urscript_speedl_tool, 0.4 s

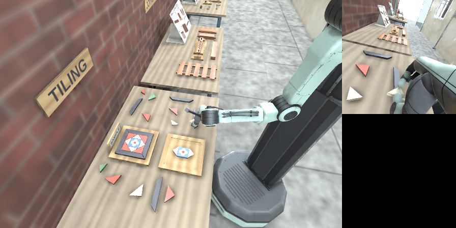R 138 837 716, -31 94 17, 45 -1 89, 9, tips 22 35 129, 24 74 131, 8 53 76, -13 51 68. Base. Camera 894, 0 74 68, 100 0 0

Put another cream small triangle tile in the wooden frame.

speedl(in_tool([-0.011, -0.259, 0.008, 0.08, 0.00, -0.20]), a=5)
rq_move(255)
set_thumb([0.000, 0.000, 0.000])
set_index([0.000, 0.000, 0.000])
set_middle([0.000, 0.000, 0.000])
set_ring([0.000, 0.000, 0.000])
set_base([0.000, 0.000, 0.000])
